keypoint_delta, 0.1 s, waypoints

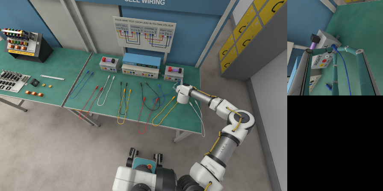R 327 930 643, 16 54 82, -11 84 -53, 18, tips 0 -15 199, 13 8 199, -13 8 199. Base. Camera 987, 0 88 48, 100 0 0

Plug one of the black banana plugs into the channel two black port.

R443469469471498505477506499t500500500i500500500m500500500 B500501500
